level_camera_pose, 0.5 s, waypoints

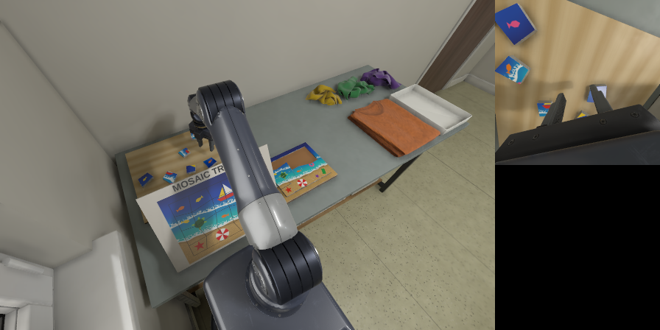R -184 721 654, -2 100 -4, 89 0 -45, 49. Base. Head -29 53. Camera 1590, 0 80 60, 100 0 0
R454680413498600496589500455049 B500500500 E500500

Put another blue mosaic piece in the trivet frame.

R427683414499600500575501433049
